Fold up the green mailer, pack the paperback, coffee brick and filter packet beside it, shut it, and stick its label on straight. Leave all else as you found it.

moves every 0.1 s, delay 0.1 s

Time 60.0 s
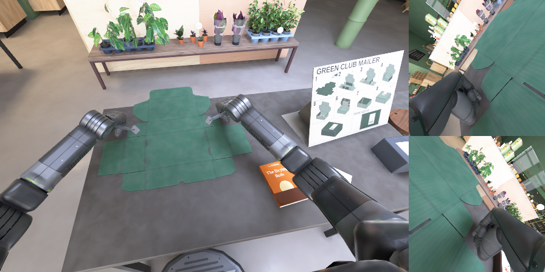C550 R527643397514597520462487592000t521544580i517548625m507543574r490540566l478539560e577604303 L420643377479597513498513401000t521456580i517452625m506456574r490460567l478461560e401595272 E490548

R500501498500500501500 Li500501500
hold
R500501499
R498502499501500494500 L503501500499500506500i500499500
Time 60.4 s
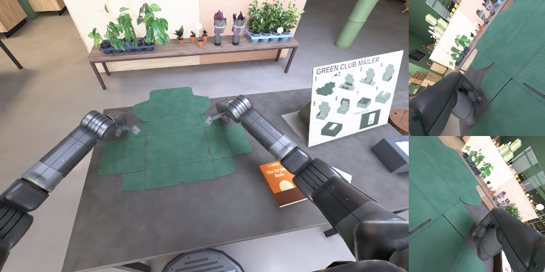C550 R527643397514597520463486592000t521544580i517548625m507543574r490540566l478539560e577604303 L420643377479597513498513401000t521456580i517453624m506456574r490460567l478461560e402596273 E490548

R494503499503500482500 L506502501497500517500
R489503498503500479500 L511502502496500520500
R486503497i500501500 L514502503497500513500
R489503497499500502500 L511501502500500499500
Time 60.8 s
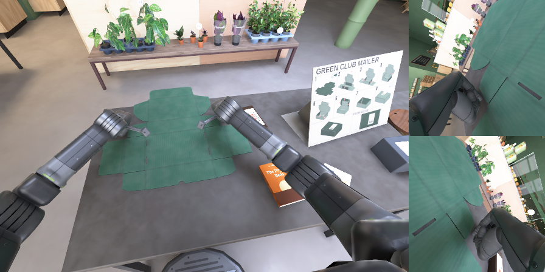C550 R525643397532592524460490591000t521544580i517547624m507543574r490540566l478539560e572603305 L422643378462592510496509401000t521456580i518455624m506456574r490460567l478461560e406596277 E490548

R496503498496500516500 L504501500503500484500
R501502498494500526500i500500501e519503492 L499500498505501474500i499497501
R502502498494500531500i500501501 L498500498505501469500
R502500498494500532500 L498499498505501469500i499496501
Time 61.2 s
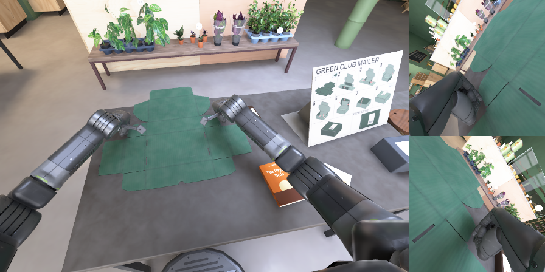C550 R524643397517596521462487592000t521544580i517547624m507543574r490540566l478539560e574604304 L423643378477596513498513401000t521456580i518455624m506456574r490460567l478461560e404596275 E490548

R502498499494499530500i500502501 L499497498505500470500i499496501e485500484
R501495499494499529500 L500493499506500471500
R500490499495500528500i500502501 L500489499506500472500i499495501
R497484498496500524500 L504483499505500476500
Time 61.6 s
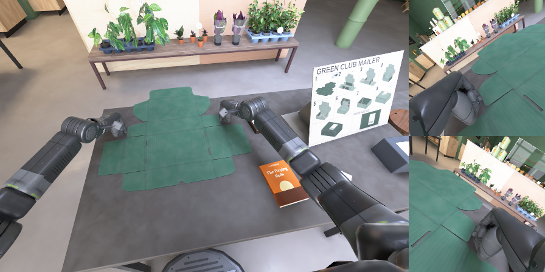C550 R525642397474596512470480593000t521544580i517547624m507543574r490540566l478539560e582605300 L422642378520596521505520402000t521456580i517454624m506456574r490460567l478461560e398596268 E490548

R492477497498500517500 L509477500504500483500
R484473495499499510500 L517473502502501491500i499494502
R477473494 L523473504501501496500
R472476494 L529476505
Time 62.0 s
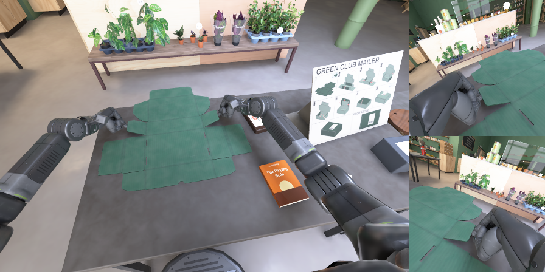C550 R523635397456589510474477594000t521544580i517548625m507543574r490540566l478539560e584605299 L424635378537589525509523403000t521456580i517453624m506456574r490460567l478461560e396596265 E490548

R468482493500500499500 L532482505500500500500
R468486493500500498500 L533487505500500502500i500499500
R466493492500500497500 L535493505500500503500
R466500493i500499500 L535500505i500499500
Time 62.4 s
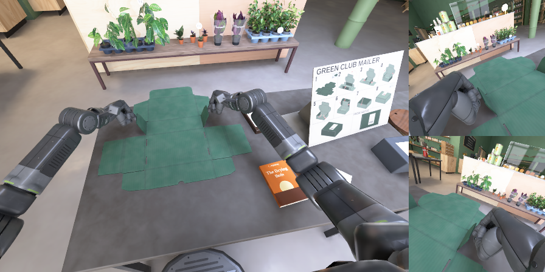C550 R510628394456589509474478594000t521544580i517549625m507543574r490540566l478539560e579605301 L437627380537590524509523403000t521456580i517448626m506456574r490460567l478461560e399596269 E490548

R467508493501500499500 L534508505
R470515493500500501500 L531515505500500499500i500501500
R474521494500500503500 L527521504500500497500
R479525495499500504500i499501500 L521526503501500496500
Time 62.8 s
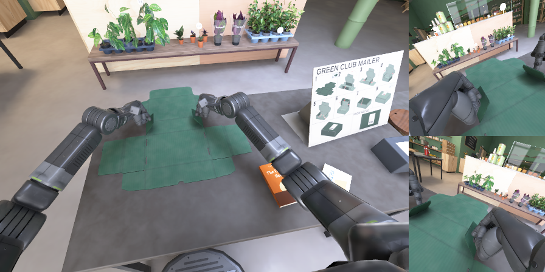C550 R497632391457590509474478594000t521544580i517547624m507543574r490540566l478539560e571607301 L450631383537590524509523403000t521456580i517448626m506456574r490460567l478461560e406599273 E490548

R485529496499500505500 L516529501501500495500i500501500
R491524497 L509524501501500496500i500503499
R496513498500500502500 L505512500i501504499e503502501
Li500503499
